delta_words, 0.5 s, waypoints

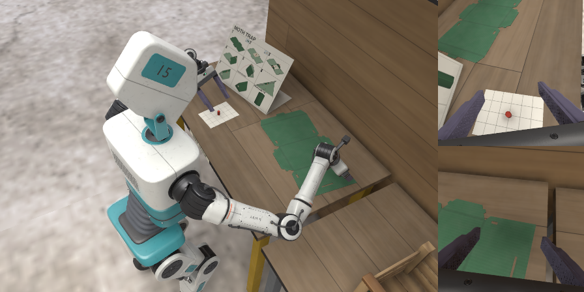R 489 1191 911, 46 80 37, 48 12 -87, 118. L -7 1174 1286, 52 76 -40, -63 3 -77, 105. Base. Camera 1284, -1 76 65, 100 1 0

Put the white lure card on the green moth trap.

R right 54 down 32 away 27 tipnear 8 cw 9 tipleft 1 L left 4 down 26 away 32 tipaway 3 cw 3 tipleft 6 close 5 B500500500
